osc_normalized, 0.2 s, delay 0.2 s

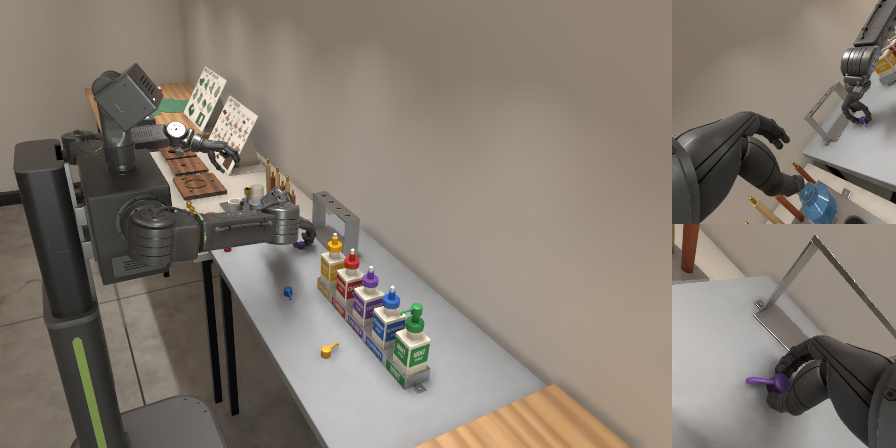R 562 135 17, 0 0 -100, 100 8 0, 27, tips 13 19 104, 20 57 105, 5 59 105, -8 34 56, -17 33 50. L 423 422 202, 46 -27 -85, -73 42 -53, 45, tips 12 -11 104, 20 -68 105, 5 -68 106, -8 -34 55, -18 -33 50. Base. Camera -46 -1177 829, 43 78 -45, 88 -47 4

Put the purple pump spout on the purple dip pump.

[0.000, 0.000, 0.000, 0.000, 0.000, 0.000, 0.59, 0.000, -0.002, 0.000, 0.000, -0.010, 0.000, 0.000, -0.014, 0.000, 0.000, 0.000, 0.000, 0.000, 0.000, 0.000, 0.000, 0.000, 0.000, 0.000, 0.000, 0.000, -0.12, 0.000, 0.000, 0.000, 0.000, 0.000, 0.000, 0.000, 0.000, 0.000, 0.000, 0.000, 0.000, 0.000, 0.000, 0.000, 0.000, 0.000, 0.000]
